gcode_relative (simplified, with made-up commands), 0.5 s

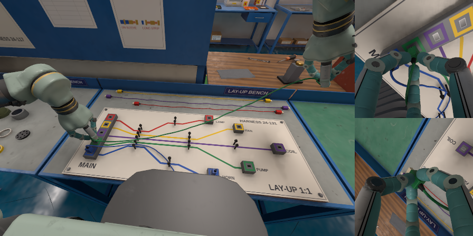R 489 -384 1121, 0 -56 -83, -1 83 -56, 8, tips 0 -7 144, 14 5 146, -14 4 146. L 359 367 905, 0 0 -100, 100 0 0, 11, tips 0 14 146, 12 -7 147, -12 -7 146. Base. Camera 103 9 1341, 66 7 -75, 10 -99 0

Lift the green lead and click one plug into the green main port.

T1 G91 G1 X-0.5 Y-0.6 Z0.0 A0.0 B0.0 C0.0 S0.0
T1 M100 (index) -1.0 0.1 -0.8
T1 M100 (middle) 1.1 0.9 -0.8
T2 G91 G1 X4.5 Y3.7 Z-4.9 A0.0 B0.0 C0.0 S0.0
T2 M100 (thumb) 0.0 -12.0 -5.8
T2 M100 (index) -14.6 8.8 -9.1
T2 M100 (middle) 14.8 8.4 -9.3
